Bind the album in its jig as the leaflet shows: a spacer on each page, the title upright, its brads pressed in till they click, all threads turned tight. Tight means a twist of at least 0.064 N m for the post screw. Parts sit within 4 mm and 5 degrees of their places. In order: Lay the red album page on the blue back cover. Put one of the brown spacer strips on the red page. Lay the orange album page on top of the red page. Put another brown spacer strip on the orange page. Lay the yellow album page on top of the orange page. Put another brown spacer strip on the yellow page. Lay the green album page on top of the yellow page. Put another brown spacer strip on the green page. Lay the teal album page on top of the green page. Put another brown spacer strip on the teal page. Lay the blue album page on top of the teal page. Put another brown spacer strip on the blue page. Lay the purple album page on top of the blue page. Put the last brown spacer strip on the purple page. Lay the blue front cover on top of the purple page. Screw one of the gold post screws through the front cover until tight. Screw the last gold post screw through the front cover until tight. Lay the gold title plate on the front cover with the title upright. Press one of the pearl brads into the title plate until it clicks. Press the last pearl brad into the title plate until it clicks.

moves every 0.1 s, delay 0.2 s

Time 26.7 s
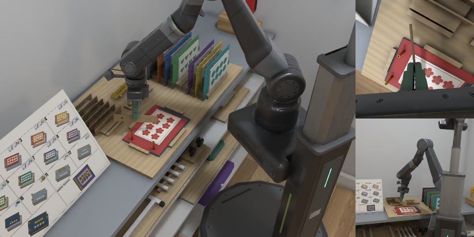C544 R466766531493598479509522597002e527634530

R518518492495523499500
R515523493496519499500
R509520496498511499500
R504514499499504500500
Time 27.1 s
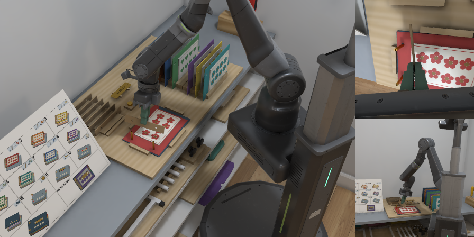C544 R473771528487596475541528587002e527634530

R502506500
R502501500500500500500
hold
hold
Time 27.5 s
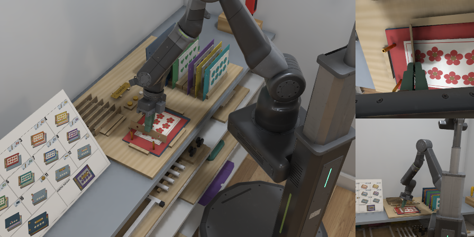C544 R475777527485596475550529581002e523637529

R500500500500500500540
R501500500500500500540
R501500500500500500540
R501499500500500500540
R501499500500500500540
R501499501500500500528
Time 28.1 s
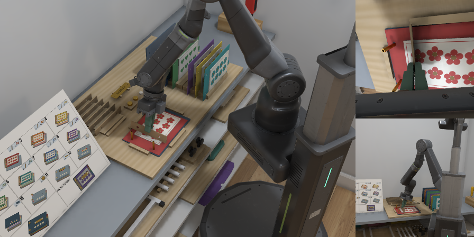C544 R475777526485596475550529581006e523637529

hold
hold
R501500500501500500500
R501502501504500498500
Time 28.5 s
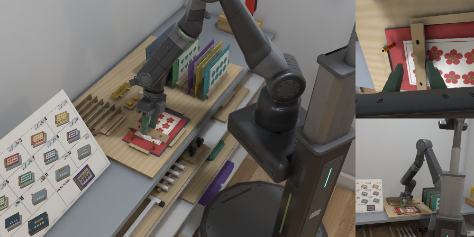C544 R475777527485596475550529581042e523637529

R502505502508500495500
R503507503512500493500
R503508503514500492500
R503507504513500493500
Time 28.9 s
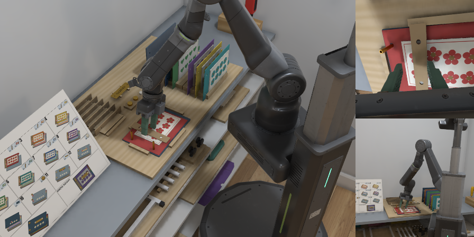C544 R476779527490598483551520584045e521638525

R502505504510500495500
R502502503505500497500
hold
hold
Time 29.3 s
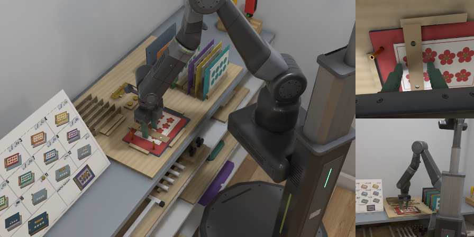C544 R477782529500600500552500585045e519641520

hold
R501500500500500500460
R501499500500500500460
R501499500500500500460
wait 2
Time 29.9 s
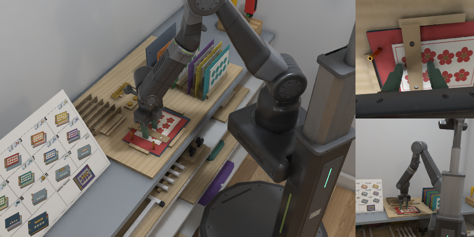C544 R477782529500600500552500585045e519641520

R500500501500500500470
hold
hold
hold
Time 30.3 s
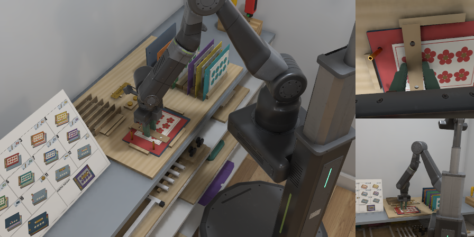C544 R477782529500600500552500585027e519641520

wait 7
R500491498
R499481495
R497475488
R494475480
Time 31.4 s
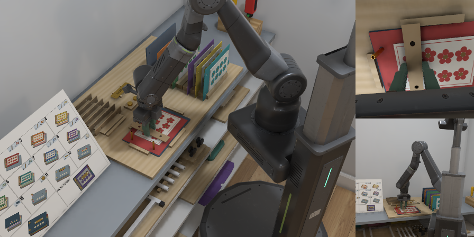C544 R476778528500600500552500585027e522639520

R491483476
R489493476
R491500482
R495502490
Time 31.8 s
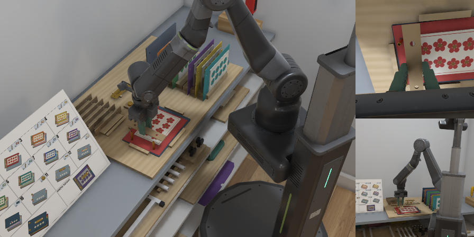C544 R472771518500600501552499585027e526637516

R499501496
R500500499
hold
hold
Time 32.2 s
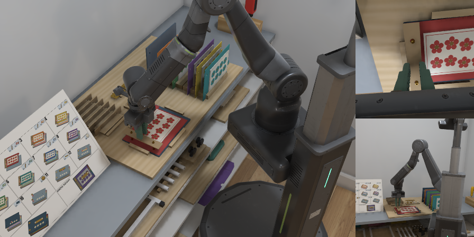C544 R471771515500600500552500585000e525638515

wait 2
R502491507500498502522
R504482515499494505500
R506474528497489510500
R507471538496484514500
